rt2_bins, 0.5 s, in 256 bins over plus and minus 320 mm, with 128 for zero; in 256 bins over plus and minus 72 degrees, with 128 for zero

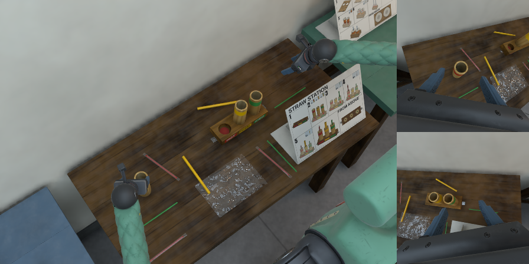R 731 -375 345, 51 18 -84, 31 -95 -1, 72. L 722 396 259, 47 -40 -78, -59 -81 6, 82. Base. Camera 27 617 1876, 39 -29 -87, -60 -80 0

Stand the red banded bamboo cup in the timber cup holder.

0 128 128 128 128 128 128 88 136 119 107 139 135 128 65 128 128 128
